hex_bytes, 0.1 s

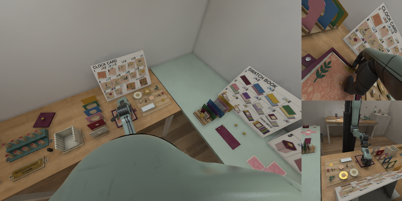R -203 827 484, 14 97 21, -47 -12 87, 19, tips 22 29 129, 23 83 130, 8 52 90, -14 48 80. Base. Camera 832, 0 83 56, 100 0 0

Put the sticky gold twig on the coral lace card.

7FD8047F7800800800D5E800800800800800800800800800800800800800800800
